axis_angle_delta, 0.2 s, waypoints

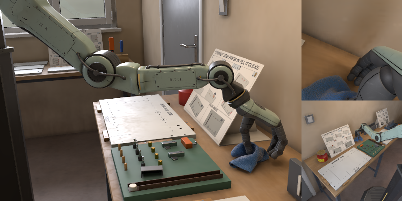R 767 330 19, 0 -1 -100, 90 43 0, 42, tips 19 25 149, 27 87 151, 5 87 150, -16 90 146. Base. Camera 1021 -616 457, -54 79 -28, 83 55 -4

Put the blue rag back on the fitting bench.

position: 0.0 0.0 0.4; rotation: -0.25 0.97 0.00 0.1; gripper: 5.8; thumb: 0.0 -0.8 -0.1; index: 0.0 0.7 -0.1; middle: 0.0 0.7 -0.1; ring: 0.0 0.3 -0.1
